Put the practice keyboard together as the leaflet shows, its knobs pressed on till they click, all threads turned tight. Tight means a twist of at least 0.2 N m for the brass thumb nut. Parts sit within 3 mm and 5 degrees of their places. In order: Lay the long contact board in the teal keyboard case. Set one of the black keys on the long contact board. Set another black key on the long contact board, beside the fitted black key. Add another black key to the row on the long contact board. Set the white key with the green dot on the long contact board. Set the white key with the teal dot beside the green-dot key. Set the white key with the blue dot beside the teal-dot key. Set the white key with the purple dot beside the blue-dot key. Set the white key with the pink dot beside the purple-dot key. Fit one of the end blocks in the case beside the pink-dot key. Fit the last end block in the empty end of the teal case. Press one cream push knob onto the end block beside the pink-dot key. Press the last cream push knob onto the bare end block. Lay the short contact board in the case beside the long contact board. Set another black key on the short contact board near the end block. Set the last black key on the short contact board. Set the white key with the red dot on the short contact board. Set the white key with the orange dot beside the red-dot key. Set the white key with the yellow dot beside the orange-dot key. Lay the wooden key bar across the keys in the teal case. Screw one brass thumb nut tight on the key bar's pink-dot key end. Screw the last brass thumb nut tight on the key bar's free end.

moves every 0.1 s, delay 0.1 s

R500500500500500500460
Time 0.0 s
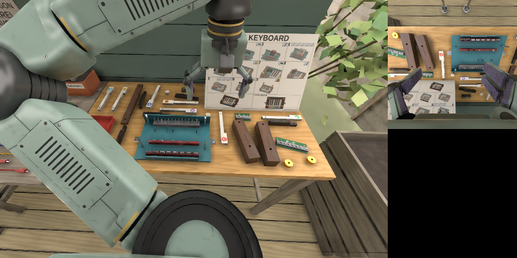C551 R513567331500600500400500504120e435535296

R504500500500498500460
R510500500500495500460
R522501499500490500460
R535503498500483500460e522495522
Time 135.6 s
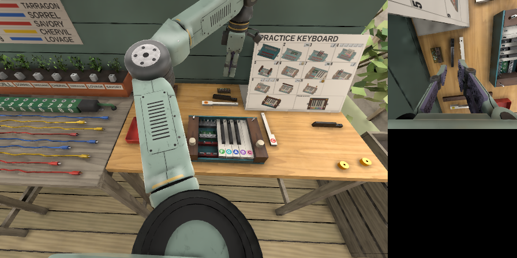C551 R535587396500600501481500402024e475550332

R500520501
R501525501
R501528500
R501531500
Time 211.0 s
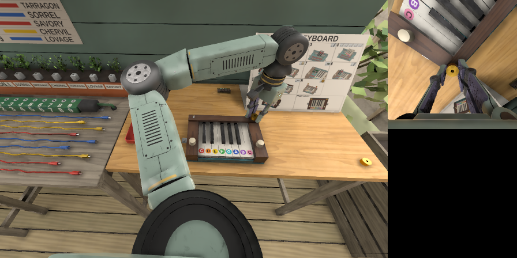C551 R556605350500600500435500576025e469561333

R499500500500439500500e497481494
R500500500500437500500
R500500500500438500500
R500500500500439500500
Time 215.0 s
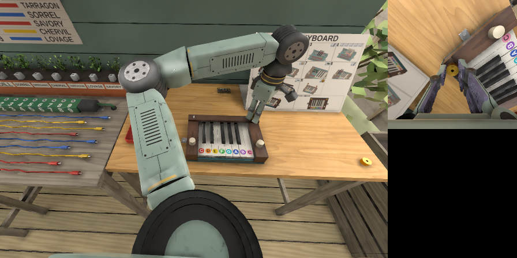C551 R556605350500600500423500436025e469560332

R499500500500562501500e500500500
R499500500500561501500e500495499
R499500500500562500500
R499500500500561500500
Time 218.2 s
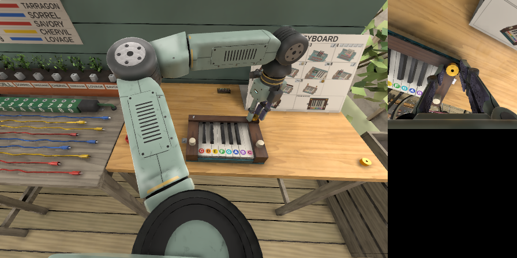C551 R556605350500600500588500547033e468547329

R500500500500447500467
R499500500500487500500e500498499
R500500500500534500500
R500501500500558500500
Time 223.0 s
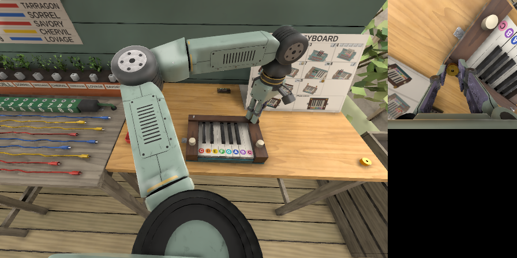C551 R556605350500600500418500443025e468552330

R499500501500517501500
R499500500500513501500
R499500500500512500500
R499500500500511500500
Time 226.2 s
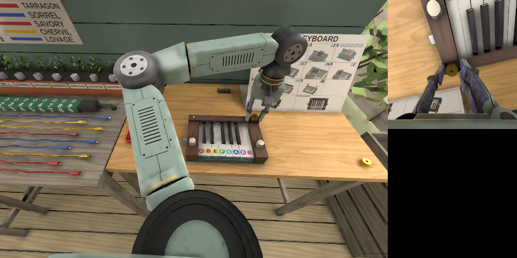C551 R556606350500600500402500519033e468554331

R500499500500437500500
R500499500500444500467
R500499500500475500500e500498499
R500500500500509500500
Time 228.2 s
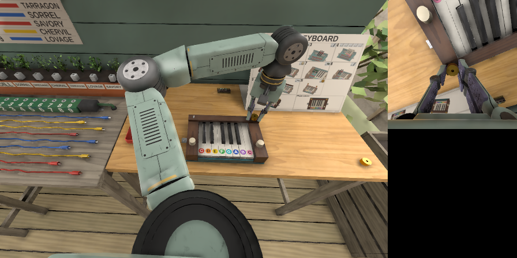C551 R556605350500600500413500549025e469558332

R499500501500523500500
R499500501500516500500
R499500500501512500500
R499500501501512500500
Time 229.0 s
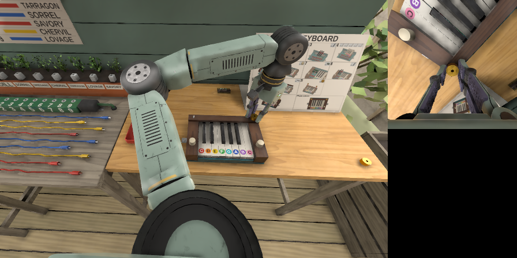C551 R556605350500600500443500582025e469561333

hold
R500500500500500500500
hold
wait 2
R499500500500476500510
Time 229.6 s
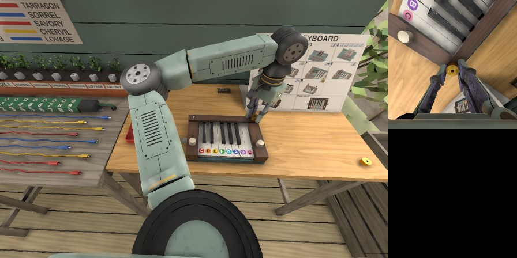C551 R556605350500600500445500583025e469561333

R499500500500451500508
R498500500500438501500
R500499500500437500500
R500500500500438500500
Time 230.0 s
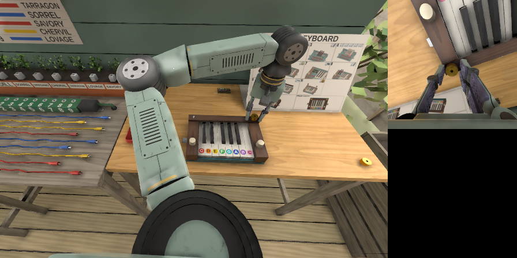C551 R556605350500600500405500530033e468558332

R500500500500438500500
R500500500500437500500
R501500500500445500467
R500500500500476500500
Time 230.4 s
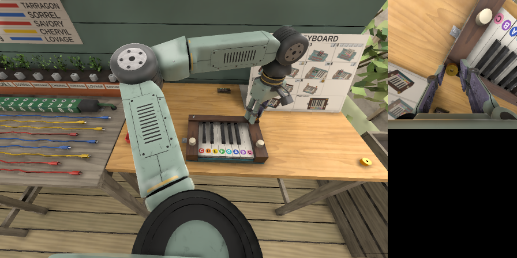C551 R556605350500600500417500445033e468551330

R500499500500509500500
R499500500500528500500
R499500500500532500500
R499500500500532500500
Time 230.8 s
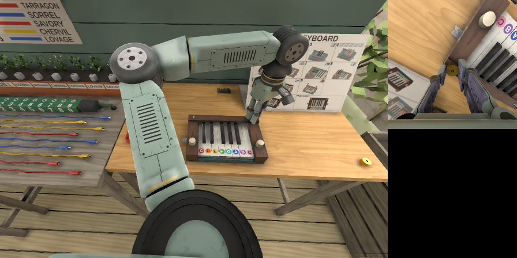C551 R556605350500600500411500454026e468550330

R499500500500531500500
R499500500500525500500
R499500500500517501500
R499500500500512501500
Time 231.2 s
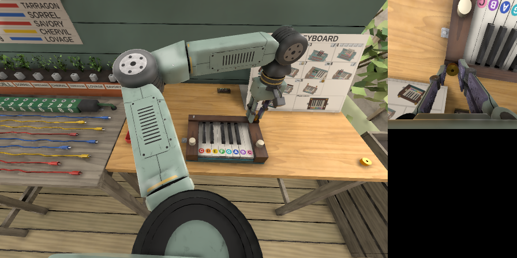C551 R556605350501600500401501489025e468554331

R499500500500512500500
R500500500500500500500
hold
hold
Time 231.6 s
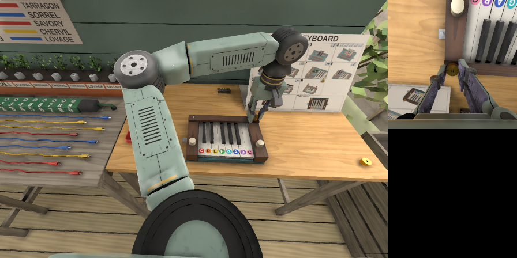C551 R556605350500600500400500495025e468555331

hold
hold
R500500500500499500510
R500500500500499500508
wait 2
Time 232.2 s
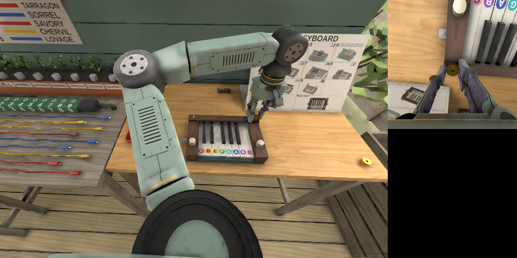C551 R556605350500600500400500494030e468555331

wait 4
R500501500
hold
hold
hold
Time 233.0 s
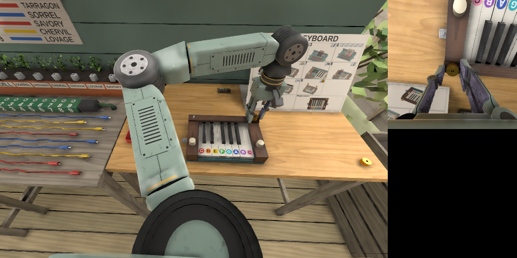C551 R556606350500600500400500494033e468555331

R500493500
R500486500500500500507
R504485498
R511489495500498500500
R524495490500495500500
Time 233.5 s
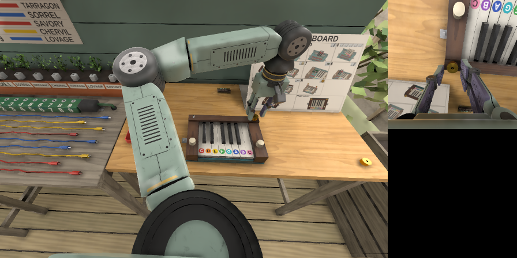C551 R557601350500600500400500494039e469553331

R537498485500493500500
R550500479500491500500
R559500475500489500500
R562500474500488500500
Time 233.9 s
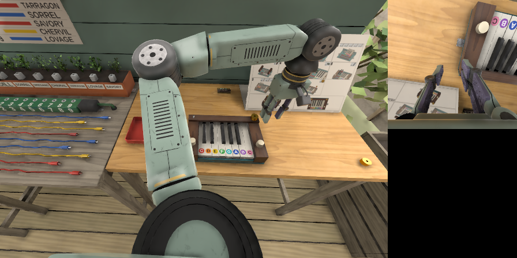C551 R571600344500600500401500484040e482550334

R563500474500488500500
R562500474500488499500
R562500473501488499500
R562500473501488499500
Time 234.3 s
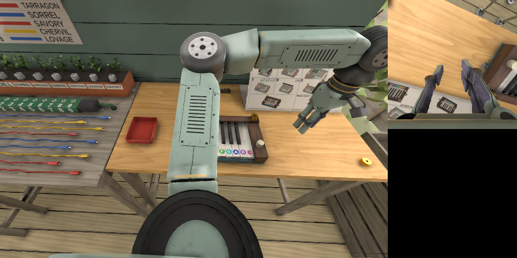C551 R597600333499600500405499467040e508547334

R562501474500488499500
R562502475500488499500
R562506474500488499500
R559515475501489499500
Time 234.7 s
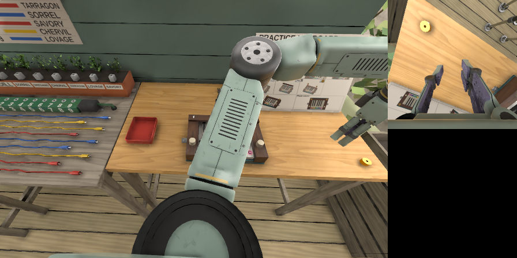C551 R623600322499600500413499451040e534547328

R550523480501491499500
R537523485501493499500
R523518492500495499500
R511509497
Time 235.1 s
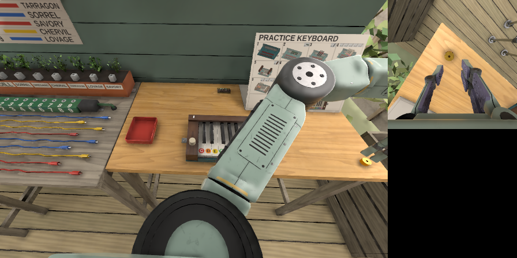C551 R644608313499600500420499440040e554553317

hold
R500501500
hold
hold
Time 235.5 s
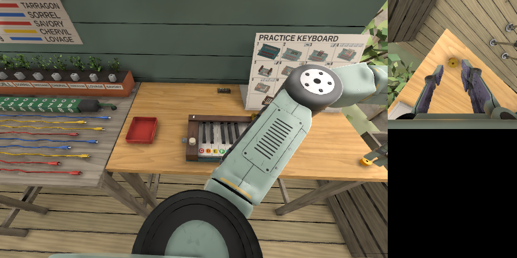C551 R647610312500600500421500438040e557554316

R500505500
R500510499
R500515499
R500517499501500500500
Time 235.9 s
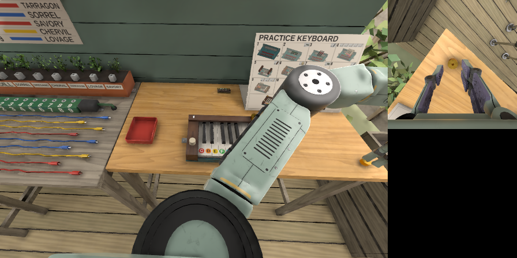C551 R647612312500600500421500438040e557555316

R500517499
R500513499
R500508500
R500504500
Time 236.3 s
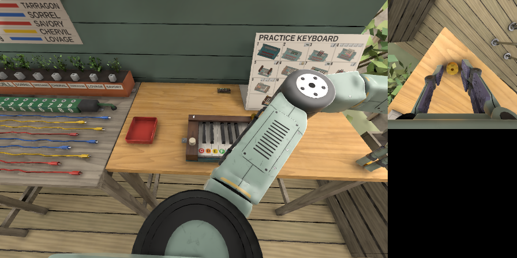C551 R647619311500600501421500438040e557558317

hold
hold
R500500500500500500460
hold
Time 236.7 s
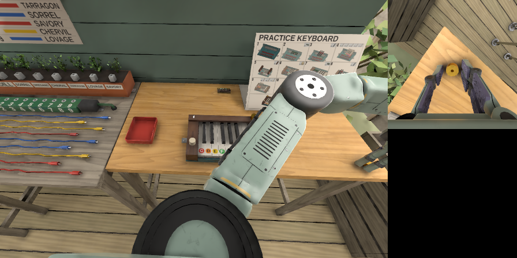C551 R647620311500600501421500438040e557559317

hold
hold
hold
hold
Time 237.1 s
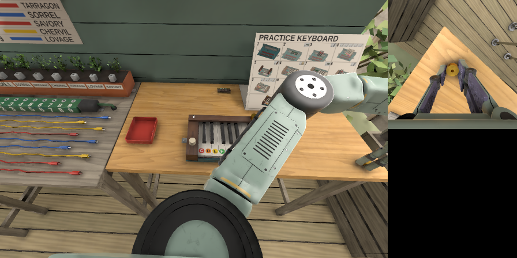C551 R647620311500600501421500438025e557559317

hold
hold
hold
hold
R499493501
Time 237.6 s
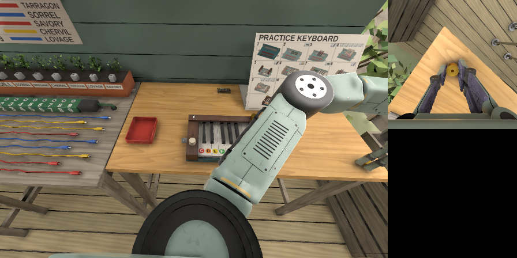C551 R647620311500600501421500438025e557559317

R496484501500498500500
R487471504500490500500
R475462507500481500500
R459461512500469500500
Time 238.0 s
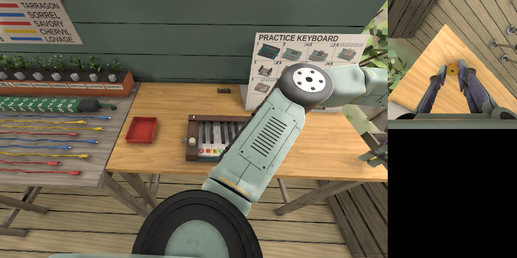C551 R643612312500600501428501431025e554555318

R446470514499461500500e449475522
R439482517499455501500e442486525
R436492518499452501500e440501526
R437498518499453501500e439502521
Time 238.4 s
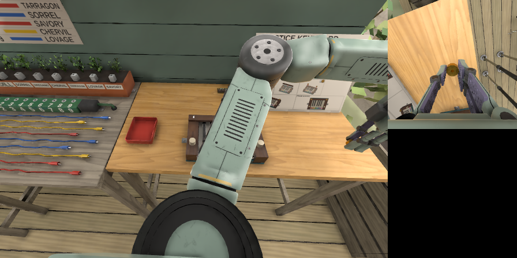C551 R621601318501600501477501403025e534545327

R436501518499452501500e438503516
R436500518499452501500e437503511
R435500518499451501500e435500505
R434500518499451501500e434497499
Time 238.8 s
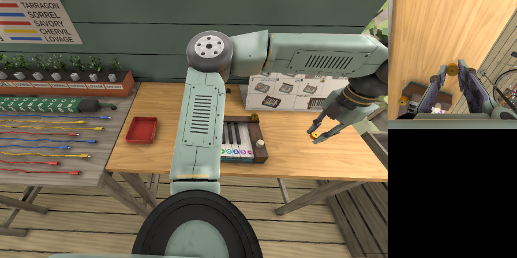C551 R595600326501600501544500410025e508546334

R435500517499452501500e435503496
R436500518500453501500e437503491
R435500519500451501500
R436500518499452500500
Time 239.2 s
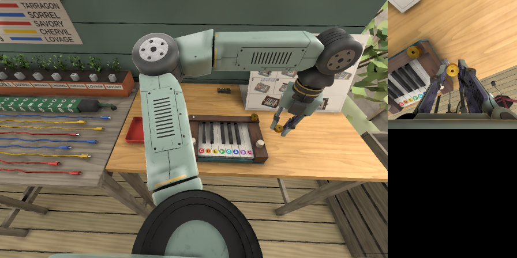C551 R567600333500600501591500459025e480547332

R436500517499452500500e441506477
R437500517500453501500e446511476
R436501518500452501500
R435500518500451500500
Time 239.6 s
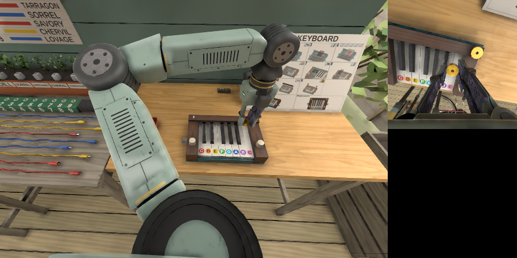C551 R541600340500600501596500527025e455547322

R436499518499452500500
R438500518499454501500
R440500517500456501500
R447500514500461501500e475502470
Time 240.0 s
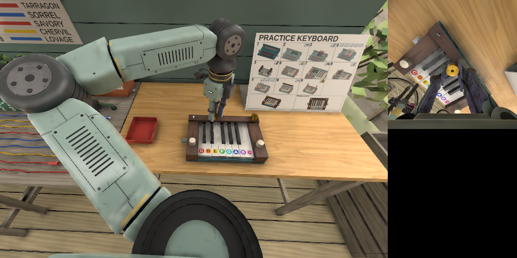C551 R514601348500600500557500582025e437545305

R460500511500470500500e481515483
R476503507500482500500e488515492
R489505504500492501500e495507497
R497504501500497501500
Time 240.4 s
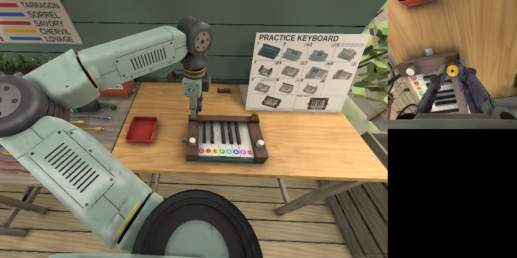C551 R499601352501600500522500598025e428548296

R500502500
hold
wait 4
R500501500
R501504501
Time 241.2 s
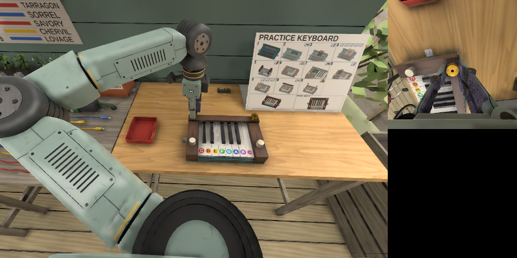C551 R499602352500600500521500598025e428548296

R501505501500495500500
R501503501500485500500
R500502500500477500500
R500502500500473500500
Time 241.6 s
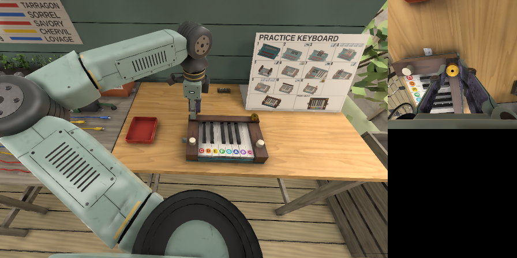C551 R499603352500600500512500599025e429548296

R500501500500489500500
R500500500500518500500
R500500500500540500500
R500501500500548500500
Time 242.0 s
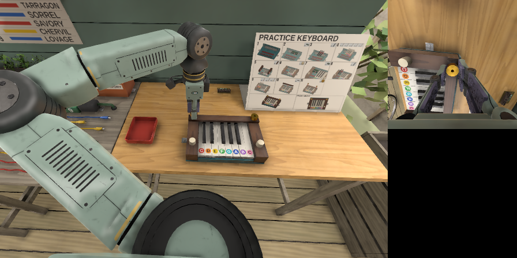C551 R499603352500600500501500600025e429546296

R500502500500548500500
R500502500500549500500
R500501500500548500500
R500500500500549500500
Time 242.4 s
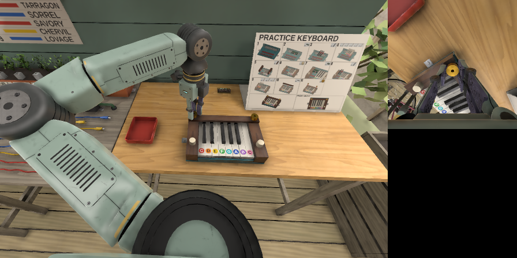C551 R499604352500600500565500576025e428553298

R500501500500548500500
R500502500500548500500
R500502500500547500500
R500502500500548500500
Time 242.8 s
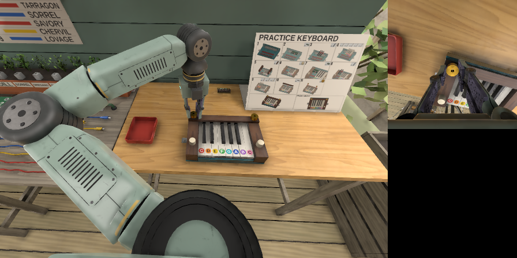C551 R499604352500600500599500517025e427559300

R500502500500549500500
R500502500500548500500
R500502500500548500500
R500502500500549500500
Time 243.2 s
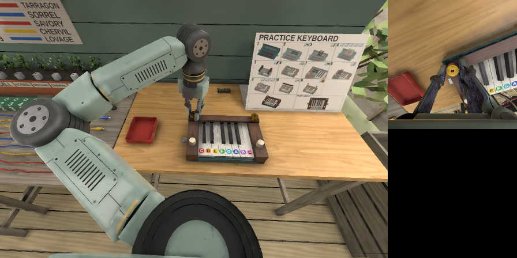C551 R499604352500600500586500450025e427565301

R500501500500548500500
R500502500500549501500
R500502500500548501500
R500502500500548500500
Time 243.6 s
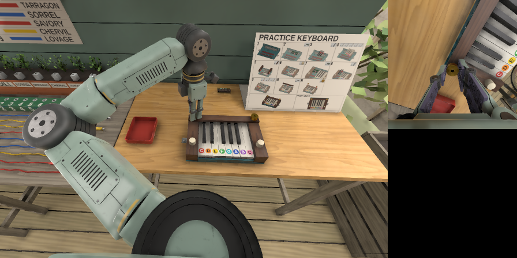C551 R499604352500600500542500409025e428569303

R500501500500548500500
R500501500500548500500
R500502500500548500500
R500502501500548501500
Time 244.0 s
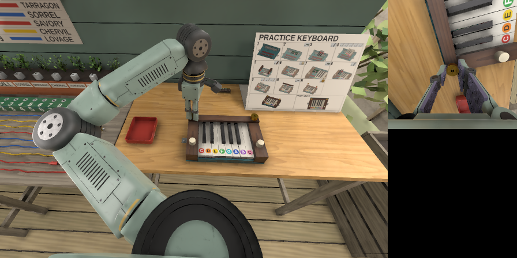C551 R499604352500600500465500406025e428573304

R500501501500549501500
R500501501500549500500
R500502501500548500500
R500502501500547500500
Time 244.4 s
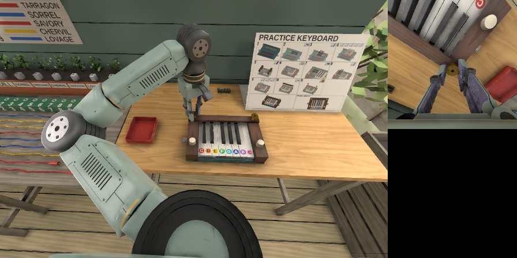C551 R499604352500600500412500452025e429577306

R500501501500548500500
R501502501500547501500
R501502500500549501500
R501501501500540500500
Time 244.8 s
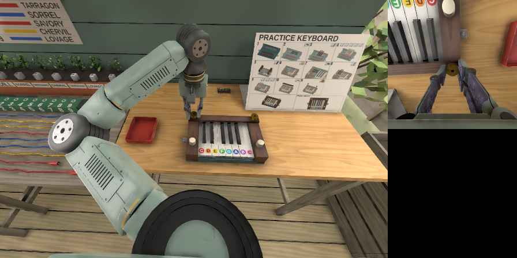C551 R499604352500600500402500519025e430579307

R501501501500523500500
R501501501500508500500
hold
hold
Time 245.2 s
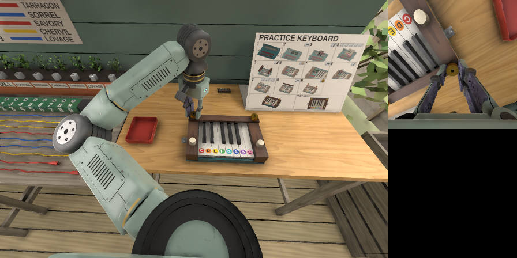C551 R499604352500600500416500554025e430581307

R500500500500500500500
hold
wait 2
R501501500500474500510
R501501500500450500508e488434478
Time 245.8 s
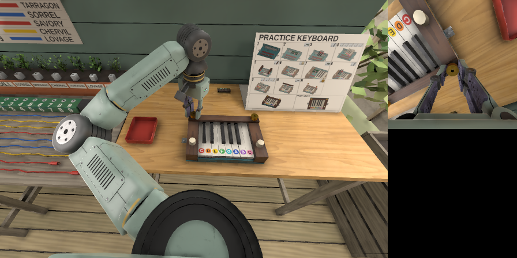C551 R499604352500600500414500551025e430581307

R500501500500439500500e489408469
R498500500501436500500
R499500500501436499500
R500500501500438499500
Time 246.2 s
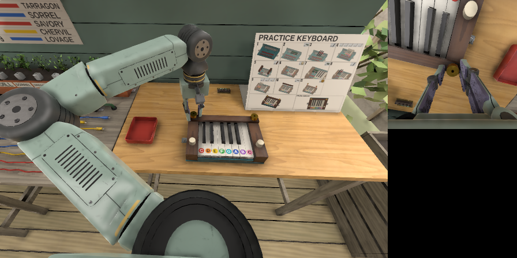C551 R499605352499600501406500467033e427556299

R500499500500438499500e502485495
R500499500500438500500
R499501500500438500500e502489496
R500500500500437500500e500496498
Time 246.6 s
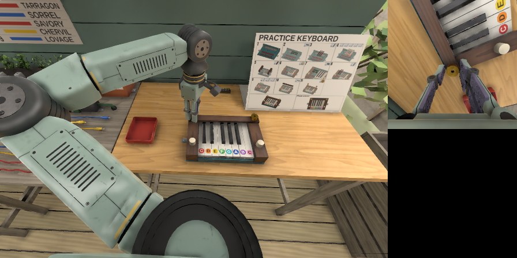C551 R499605352499600500468500405033e428549296

R500500500501439500500e499501499
R500500500501437500500e499501499
R500500500500438500500e499500499
R500499500500438499500e500500500
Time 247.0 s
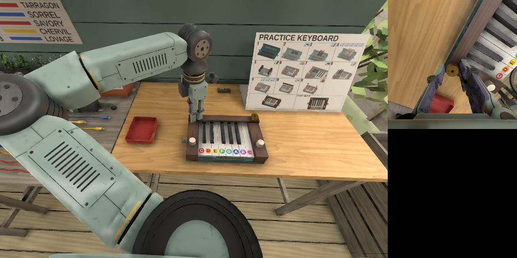C551 R499605352500600500554501416033e428547296

R500500500500438500500e501495498
R500500500500437500500e501497499
R500500500500438500500e499503501
R500500500500437500500e499502501
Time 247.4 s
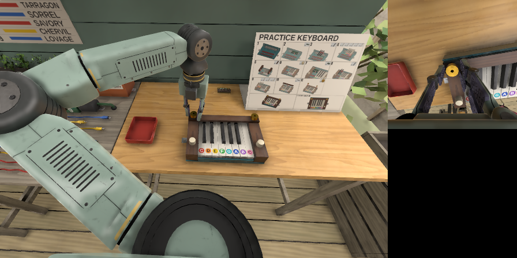C551 R499604352500600500600500491033e429546295

R500500500500439500500e500501501
R500500500500438500500e500499499
R500500500500439500500e500501500
R500500500500438500500e500500500
